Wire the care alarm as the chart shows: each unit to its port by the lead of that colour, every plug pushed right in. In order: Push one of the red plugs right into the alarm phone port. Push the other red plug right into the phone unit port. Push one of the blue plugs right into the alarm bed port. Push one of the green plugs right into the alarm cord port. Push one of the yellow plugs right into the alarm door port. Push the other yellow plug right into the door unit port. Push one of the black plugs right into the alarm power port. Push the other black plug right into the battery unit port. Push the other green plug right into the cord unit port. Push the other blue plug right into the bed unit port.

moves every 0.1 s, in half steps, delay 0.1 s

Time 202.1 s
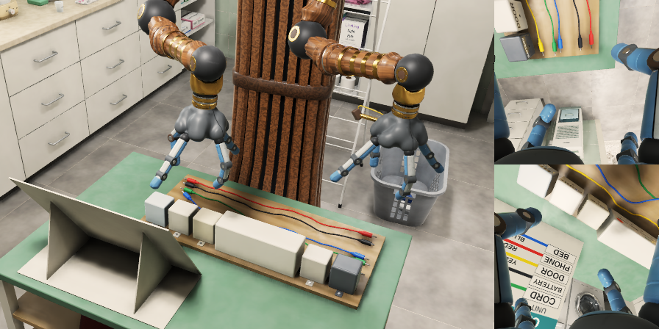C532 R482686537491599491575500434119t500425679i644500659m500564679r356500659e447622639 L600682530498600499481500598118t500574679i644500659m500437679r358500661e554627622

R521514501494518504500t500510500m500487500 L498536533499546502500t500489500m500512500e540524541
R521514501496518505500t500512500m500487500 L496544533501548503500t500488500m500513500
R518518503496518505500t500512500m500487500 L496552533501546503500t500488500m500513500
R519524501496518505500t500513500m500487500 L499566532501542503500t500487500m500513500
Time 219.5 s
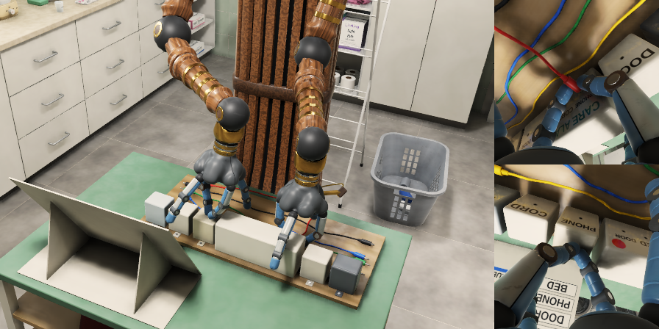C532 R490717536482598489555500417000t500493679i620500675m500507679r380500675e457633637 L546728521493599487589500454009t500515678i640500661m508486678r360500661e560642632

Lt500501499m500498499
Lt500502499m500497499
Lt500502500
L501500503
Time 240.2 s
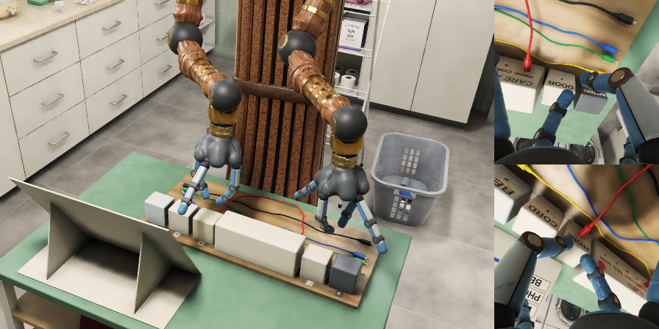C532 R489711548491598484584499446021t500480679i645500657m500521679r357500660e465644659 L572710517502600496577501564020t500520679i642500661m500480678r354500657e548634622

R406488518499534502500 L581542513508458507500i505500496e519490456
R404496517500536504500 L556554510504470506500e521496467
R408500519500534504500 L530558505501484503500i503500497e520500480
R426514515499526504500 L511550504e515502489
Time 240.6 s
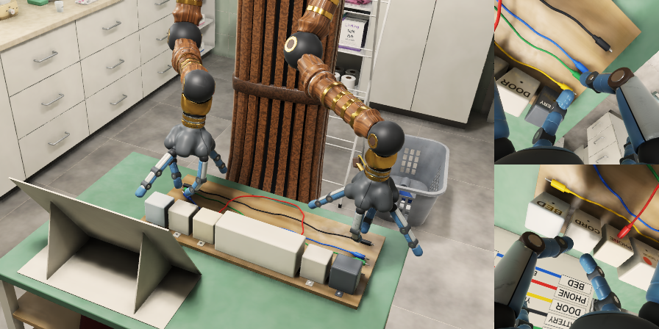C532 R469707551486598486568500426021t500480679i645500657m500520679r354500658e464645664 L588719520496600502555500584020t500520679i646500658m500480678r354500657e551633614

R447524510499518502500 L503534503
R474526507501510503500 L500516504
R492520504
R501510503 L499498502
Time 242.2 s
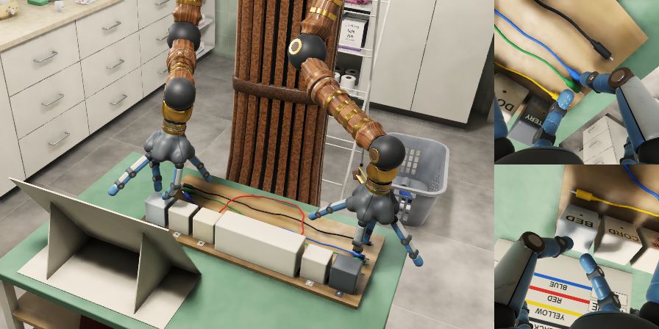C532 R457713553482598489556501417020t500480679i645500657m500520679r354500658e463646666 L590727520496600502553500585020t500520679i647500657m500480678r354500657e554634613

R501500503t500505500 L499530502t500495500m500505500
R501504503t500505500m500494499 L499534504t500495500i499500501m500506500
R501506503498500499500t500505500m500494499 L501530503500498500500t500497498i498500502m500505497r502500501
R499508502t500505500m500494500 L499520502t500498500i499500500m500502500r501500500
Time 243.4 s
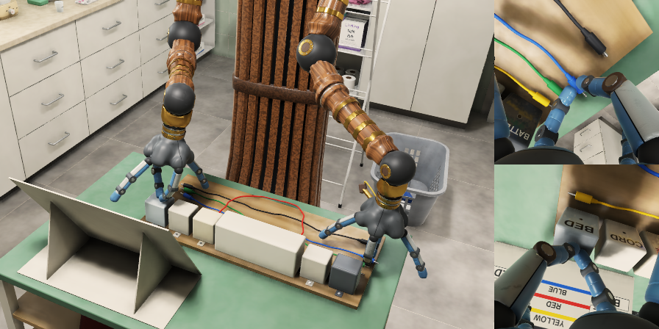C532 R456717553482598488556500417000t500493679i638500664m500507678r363500664e464646666 L597735516495600502546500589004t500512678i633500668m502489678r366500666e559631605

R502524501i492500505r508500505 L525500490i493500504r505500504
Ri492500505r508500505 L513500494
Ri493500504r507500504 L503500499498498499500m500505498r506500504
Ri493500504r507500504 Lt500499499i498500501m502502499
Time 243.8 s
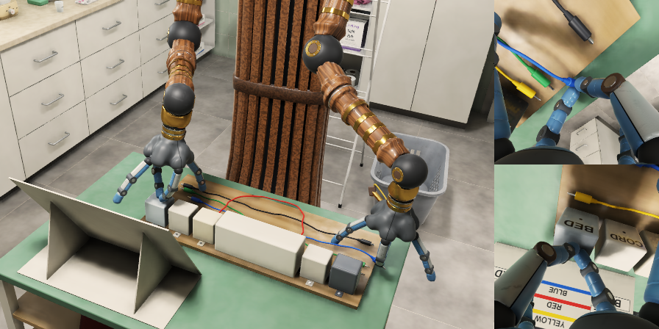C532 R456717553482598489555500417000t500493679i628500670m500507678r372500670e463646665 L602735514495600502545500590000t500510677i625500672m498491676r371500670e562630601

Ri494500504r507500504 Lt500501500i501500499m502500500r502500501
Ri495500503r506500503 Li503500498r498500499
Ri494500503r506500503 L500498500t500502501i507500496m501498501r494500496
Ri493500503r505500503 L500496500501500498500t500506502i512500493m501493502r486500491
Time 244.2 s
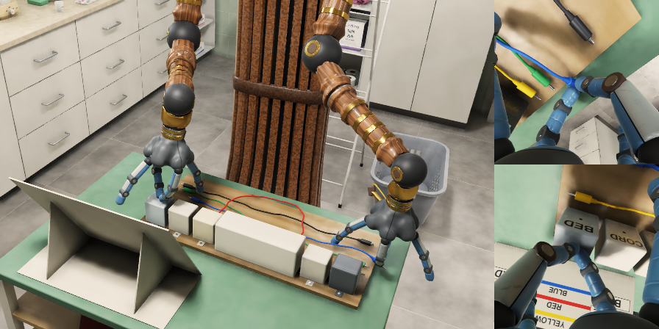C532 R456717553482598489555500417000t500493679i621500674m500507678r380500674e463646665 L602735514495600502544501590000t500511677i627500671m499491676r373500672e562630601

L497498501500500496500t500509502i514500490m501489503r484500489
L497500501498500495500t500508501i514500489m501491502r486500489
L499502502498500495500
L500504500498500495500
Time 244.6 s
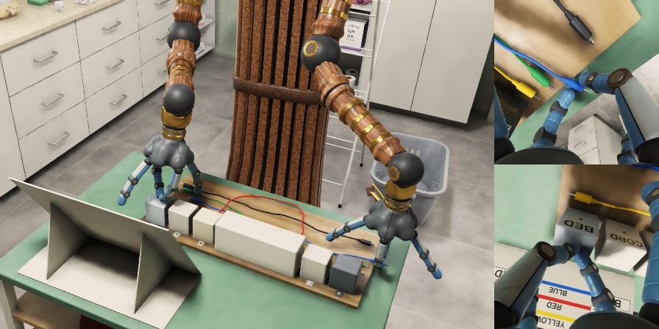C532 R456717553482598489555501417000t500493679i616500676m500507678r384500677e463646665 L602735514498600501544500590019t500519679i642500660m500481679r357500661e561631602

L498506499498500495500m500499500r496500496
L497508501497500497500
Lr496500496
hold
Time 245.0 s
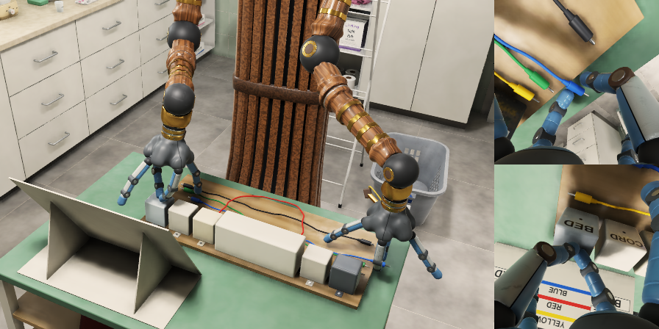C532 R456717553482598489555501417000t500493679i615500676m500507678r384500677e463646665 L602736514501600499544500590021t500520679i645500658m500480679r357500660e561632604

hold
hold
hold
hold
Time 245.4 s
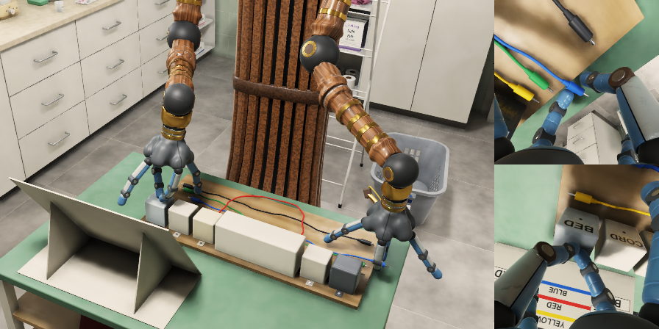C532 R456717553482598489555501417000t500493679i615500676m500507678r384500677e463646665 L602736514501600499544500590021t500520679i645500658m500480679r357500660e561632605

L498500499
hold
hold
hold
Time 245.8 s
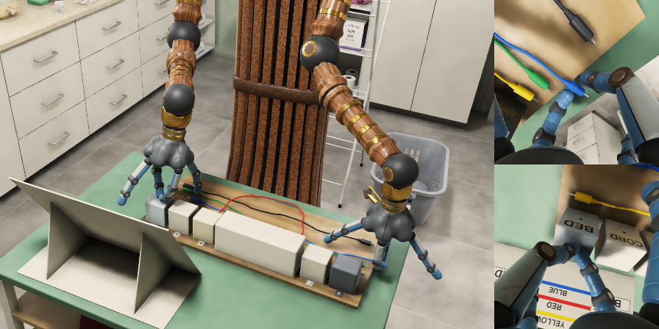C532 R456717553482598489555501417000t500493679i615500676m500507678r384500677e463646665 L602736514501600499544500590021t500520679i645500658m500480679r357500660e561632604

Lt500499500m500501500r497500497
Lt500495500m500505500
hold
Lt500495500m500506500
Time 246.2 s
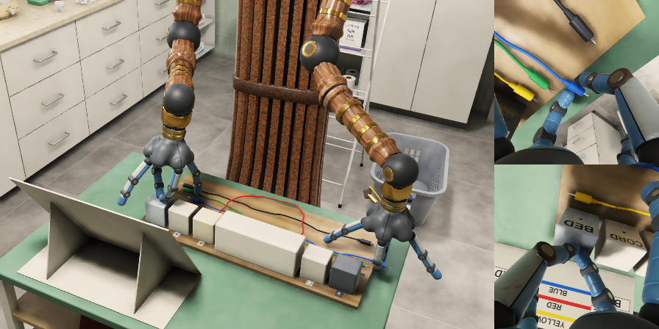C532 R456717553482598489555501417000t500493679i615500676m500507678r384500677e463646665 L602736514501600499544500590016t500518679i645500658m500482679r358500661e561632604

Lt500495500m500506500
Lt500495500m500503500
Lt500493495i499500502m500512492r497500497
Lt500483488i495500505m500528480r501500500
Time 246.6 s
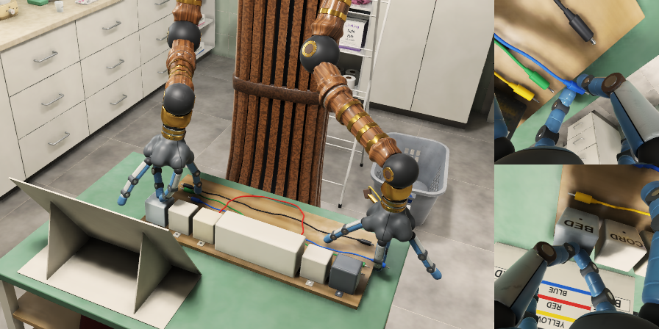C532 R456717553482598489555501417000t500493679i615500676m500507678r384500677e463646665 L602736514501600499544500590009t500514680i645500658m500485681r358500661e561632604

Lt500474480i492500506m500539468r504500503
L500488500499500497500t500473481i492500506r506500505
L498472499498500495500i492500506m499538470r505500504
L497460501498500495500i492500505r504500502e480500514
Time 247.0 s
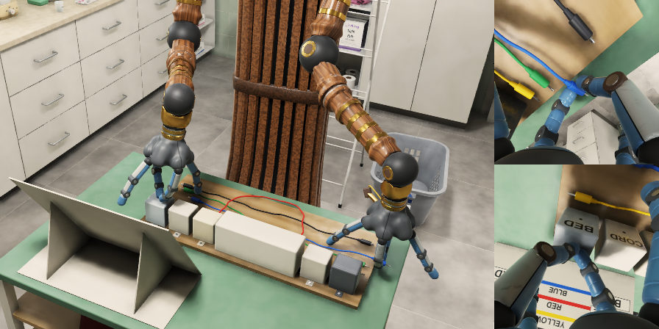C532 R456717553482598489555501417000t500493679i615500676m500507678r384500677e463646665 L602735514502600498544500590006t500513678i637500664m501487678r366500668e560632605

L497452501498500493500i492500505r503500502e477500515
L497464501i492500505r502500501e485500511
L499486502499500497500i492500505r506500503e495498502
Li492500505r505500503e499498497
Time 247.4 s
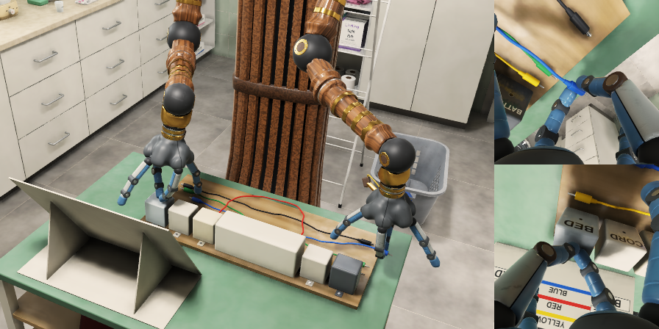C532 R456717553482598489555500417000t500493679i615500676m500507678r384500677e463646665 L602726514506600497544500590006t500513678i628500670m500487678r370500670e556633609

L500500500i491500504r506500503
Li492500504r506500503
Li507500495r494500495
Li511500493r494500495
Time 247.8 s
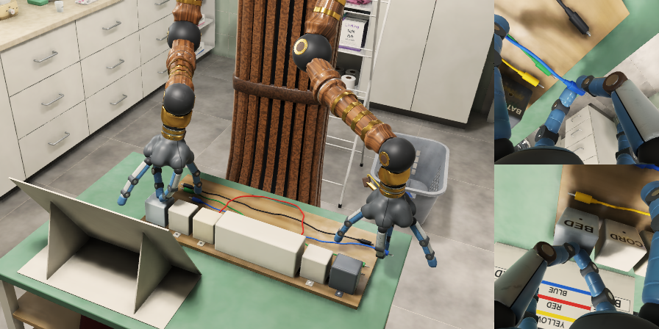C532 R456717553482598489555501417000t500493679i615500676m500507678r384500677e463646665 L602726514506600496544501590006t500513678i618500676m500487678r378500674e556632609

Lr493500495
Li511500493r491500494
Li511500492r490500493
Li510500492r491500493
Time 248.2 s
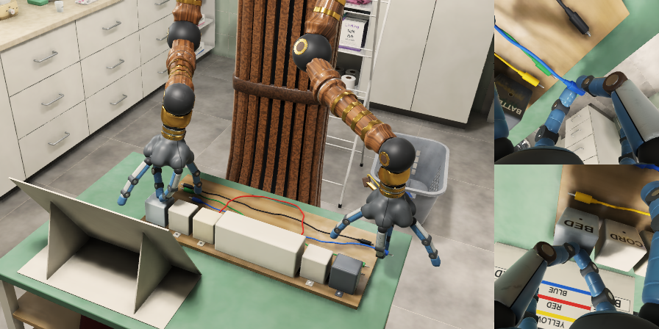C532 R456717553482598489555500417000t500493679i615500676m500507678r384500677e463646665 L602726514506600497544500590006t500513678i632500667m500487678r368500667e556632609

Lr494500495
hold
hold
hold
L488480504499508497500
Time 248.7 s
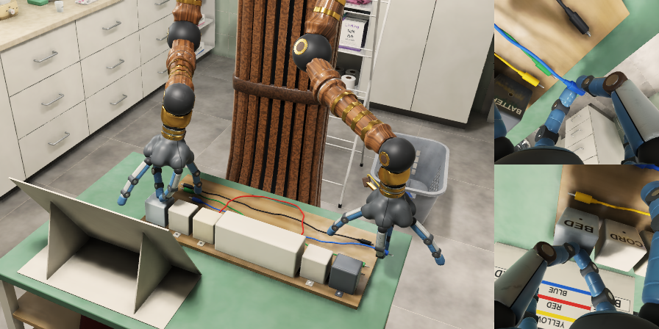C532 R456717553482598489555500417000t500493679i615500676m500507678r384500677e463646665 L602726514506600497544500590006t500513678i639500661m500487678r360500661e556632609

L470462510498516495500
L443460521496530492500
L422468531498544495500
L411476533497550497500e501526577
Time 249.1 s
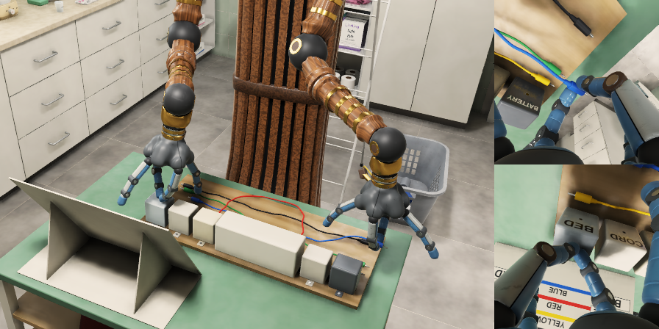C532 R456717553482598489555501417000t500493679i615500676m500507678r384500677e463646665 L595720516509599494555500584006t500513678i639500661m500487678r360500661e554635617

L410484535497552497500e507524573
L410488535499552497500
L411490533500552500500
L411492533500552500500
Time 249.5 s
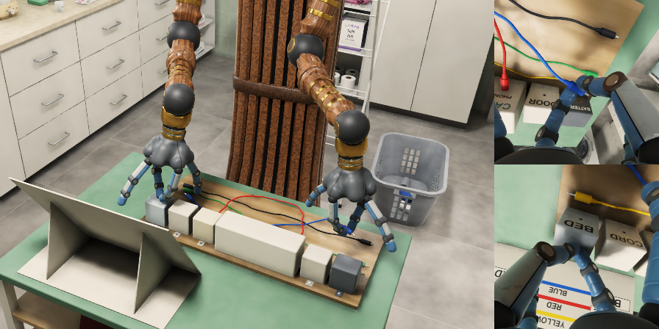C532 R456717553482598489555500417000t500493679i615500676m500507678r384500677e463646665 L576716523509599488582500557006t500513678i639500661m500487678r360500661e556641635

L410494535498552499500e532518544
L408492534497552501500e533514538
L408492534497552501500e534512528
L411492533497552501500
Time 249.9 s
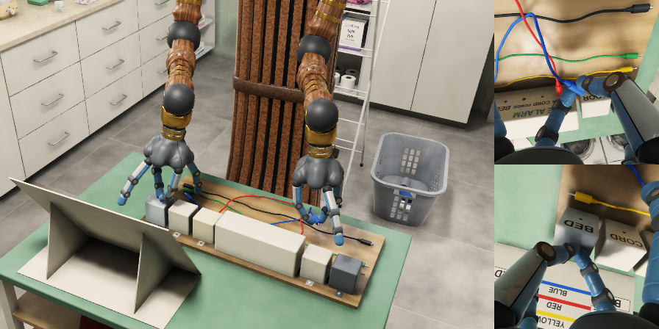C532 R456717553482598489555500417000t500493679i615500676m500507678r384500677e463646665 L556714530504598483598500521006t500513678i639500661m500487678r360500661e564645645

L411496533499552502500
L413500531499550502500
L412508529497550501500e511504506
L418528525497546503500e496500505
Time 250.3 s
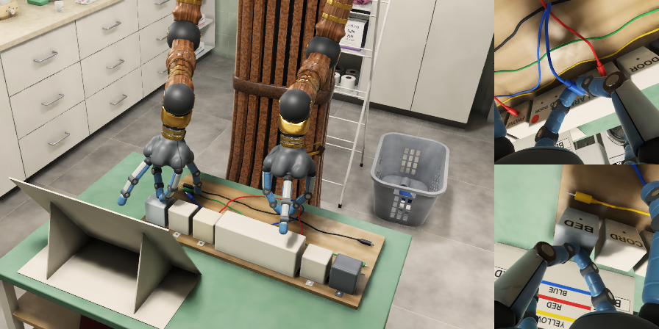C532 R456717553482598489555500417000t500493679i615500676m500507678r384500677e463646665 L537713537497598481598499482006t500513678i639500661m500487678r360500661e571647649

L429548518499538504500
L457560505499522502500
L482560496499508502500
L496546492
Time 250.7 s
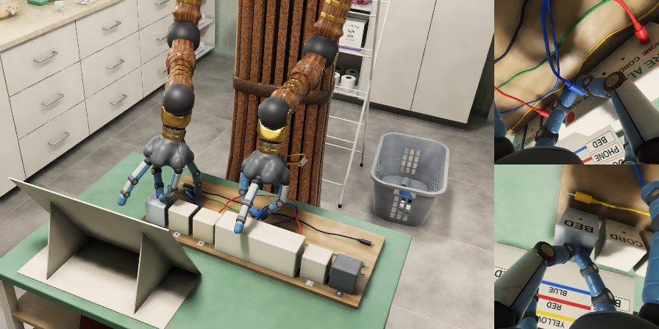C532 R456717553483598489555500417000t500493679i615500676m500507678r384500677e463646665 L522722541492598481590499456006t500513678i639500661m500487678r360500661e568647649

L500530496
hold
hold
hold
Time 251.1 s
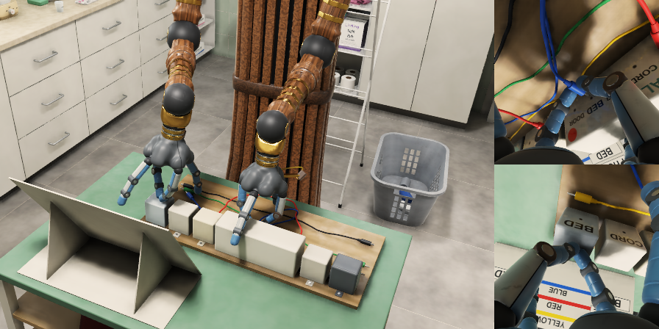C532 R456717553483598489555500417000t500493679i615500676m500507678r384500677e463646665 L521729540491598481589500455006t500513678i639500661m500487678r360500661e567646648

L500502500
hold
L499500497500502500500
hold
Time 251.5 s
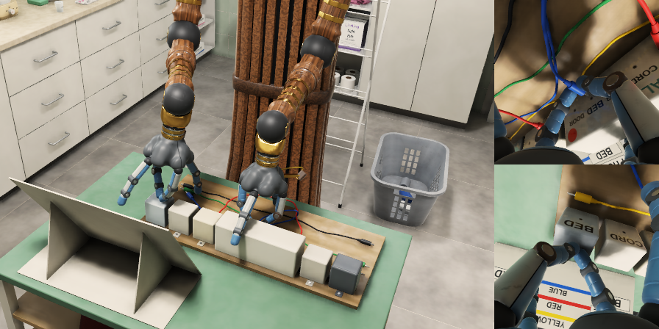C532 R456717553483598489555500417000t500493679i615500676m500507678r384500677e463646665 L521729540491598481589500455006t500513678i639500661m500487678r360500661e567646648

L496500492
L496500488503500499500
L494500487
L493498489
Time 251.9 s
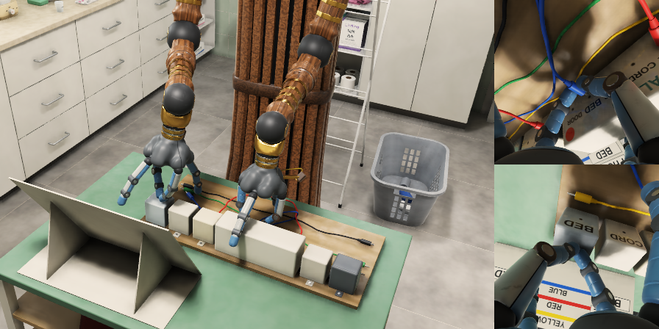C532 R456717553482598489555500417000t500493679i615500676m500507678r384500677e463646665 L521729538491598482589500454006t500513678i639500661m500487678r360500661e563645647

hold
L499500497
hold
hold
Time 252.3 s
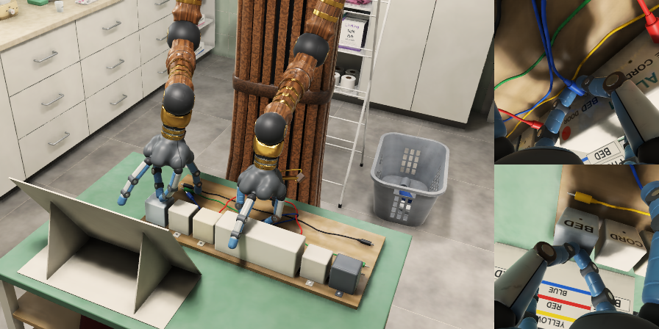C532 R456717553483598489555500417000t500493679i615500676m500507678r384500677e463646665 L520729537491598483589500454006t500513678i639500661m501487678r360500661e561645646

L494500493
L490500488
L487500484
L489500485e475492493
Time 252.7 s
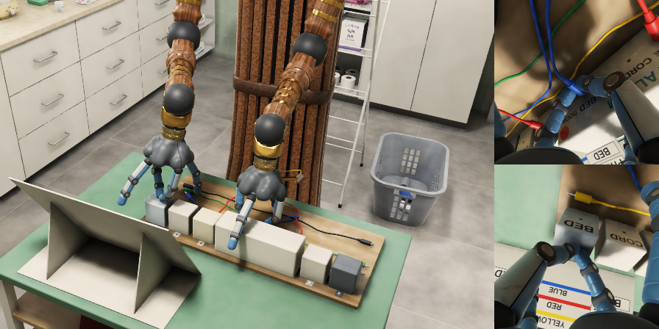C532 R456717553482598489555500417000t500493679i615500676m500507678r384500677e463646665 L520729536491598483589500455006t500513678i639500661m502487678r360500661e559644645

L489500485
L487500484
L487500482497502501500
L487500482
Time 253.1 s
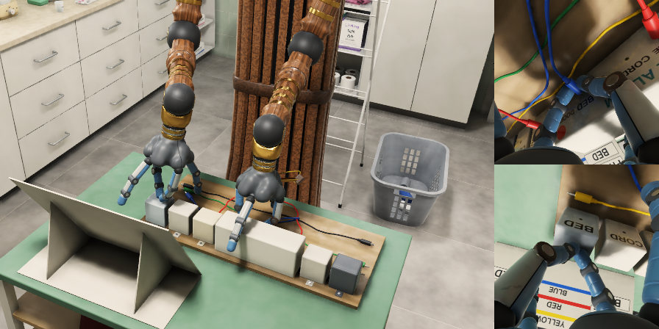C532 R456717553482598488555500417000t500493679i615500676m500507679r384500677e463646665 L519729534491598483589500455005t500513678i639500661m507488677r360500661e556643643

L487500484
L489500485
L489500489
L493500495
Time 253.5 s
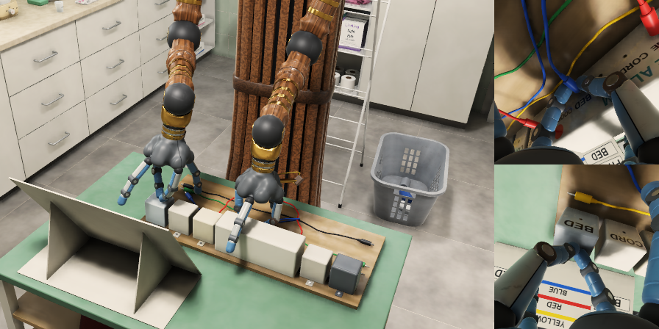C532 R456717553482598488555500417000t500493679i615500676m500507679r384500677e463646665 L519729533492598483589500455005t500513678i639500661m511488677r360500661e555642643

L496500500
L499500504
hold
L497500501
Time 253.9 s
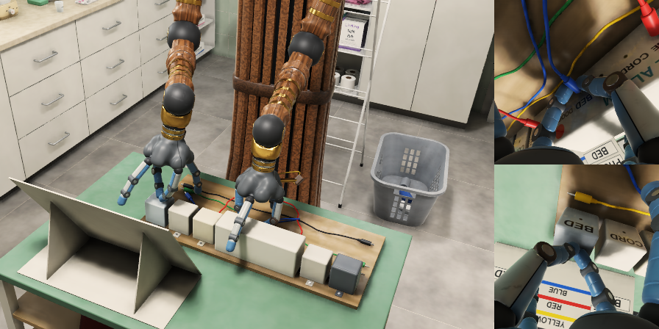C532 R456717553482598489555500417000t500493679i615500676m500507679r384500677e463646665 L519729534491598482589500454005t500513678i639500661m509489677r360500661e557643644

hold
hold
Lt500476484m495534475
Lt500489493m496516490
Lt500501500i500501500m499500500
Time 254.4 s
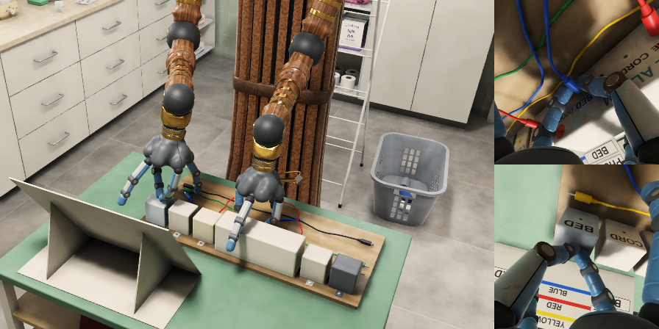C532 R456717553483598489555500417000t500493679i615500676m500507679r384500677e463646665 L519729534491598482589500454005t500513678i639500661m509489677r360500661e557643644

Li500499500m500499500
Lt500501499i500499500m500498500
Lt500501499i500499500m500498499
Lt500503499m499497499
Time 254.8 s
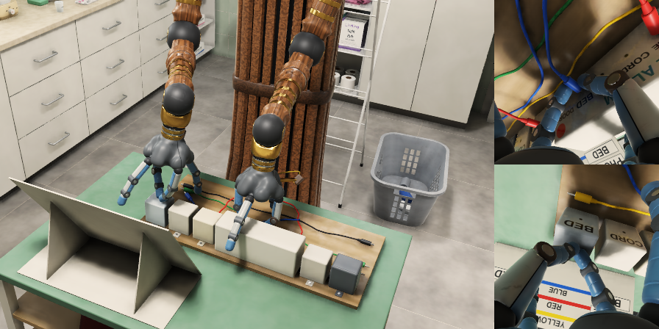C532 R456717553483598489555500417000t500493679i615500676m500507679r384500677e463646665 L519729534491598482589500454010t500516679i639500661m510486678r360500661e557643644

Lt500503500i500501500m499496500
Lt500502500m500497500
Li502500499m496497501r497500499
Li501500501m494498502r498500499
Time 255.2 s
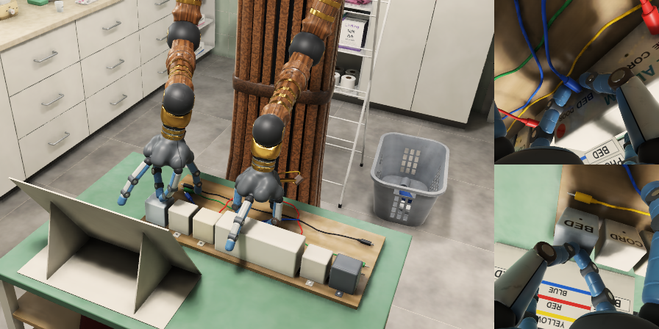C532 R456717553483598489555500417000t500493679i615500676m500507679r384500677e463646665 L519729534491598482589500454017t500519678i639500661m509483677r360500661e557643644

L502500505t500501501i505500498m493498502r498500499
L505500510i504500498m495498501r497500498
L509502516500498500500i503500498
L510500519i501500499
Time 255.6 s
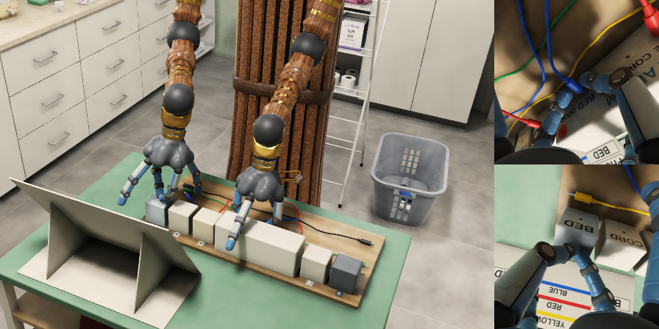C532 R456717553483598489555500417000t500493679i615500676m500507679r384500677e463646665 L519729535491598482589500454020t500520679i645500659m502480679r356500659e559644645

L509500521m499500500
L509500521e523506513
L511500517
L508502514502498501500
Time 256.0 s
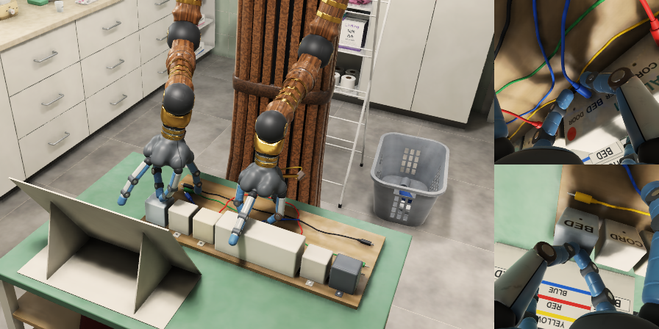C532 R456717553483598489555500417000t500493679i615500676m500507679r384500677e463646665 L521729539491598482589500455021t500520679i645500658m500480679r354500658e565646648

L505502508
hold
hold
hold
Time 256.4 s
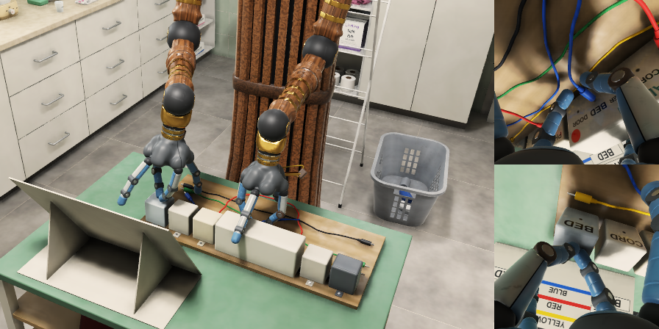C532 R456717553483598489555500417000t500493679i615500676m500507679r384500677e463646665 L522729541491598482590500456021t500520679i646500658m500480679r354500658e569647649

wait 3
L502502501
hold
hold
L501498498
L501496496
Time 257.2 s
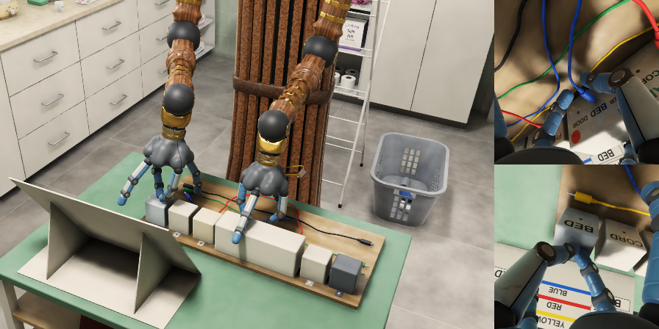C532 R456717553483598489555500417000t500493679i615500676m500507679r384500677e463646665 L522729542491598482590500456021t500520679i646500658m500480679r354500658e569647649

hold
hold
L500500500498500499500
hold
